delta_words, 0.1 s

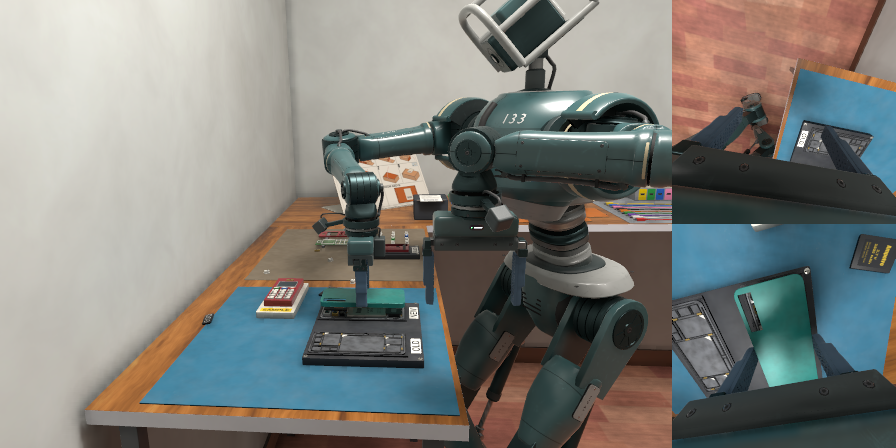R 40 372 956, 0 100 0, 11 0 99, 76. L 187 280 695, 0 100 0, -99 0 12, 110. Base. Camera 429, -1 23 97, 100 4 0

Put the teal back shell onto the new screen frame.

R down 2 near 2 tipaway 0 close 2 L up 1 B500500500
